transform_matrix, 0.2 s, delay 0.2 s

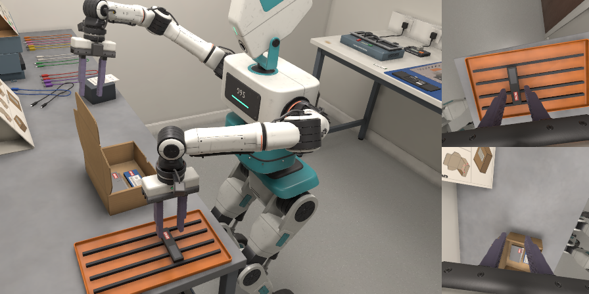R 580 -226 1108, 21 18 -96, -98 -1 -21, 45. L 550 312 956, 0 0 -100, 100 -8 0, 44. Base. Camera 886 1015 1708, -47 -70 -54, -85 51 8
right matrix: 0.044 -0.977 0.207 0.580 -0.985 -0.007 0.175 -0.226 -0.170 -0.211 -0.963 1.108; gripper: 0.045
left matrix: 0.079 0.997 0.003 0.550 0.997 -0.079 0.000 0.312 0.000 0.003 -1.000 0.956; gripper: 0.044
base: 0.000 0.000 0.000

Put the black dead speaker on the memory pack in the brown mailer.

left matrix: 0.070 0.998 0.003 0.547 0.998 -0.070 0.000 0.310 0.000 0.003 -1.000 0.923; gripper: 0.051
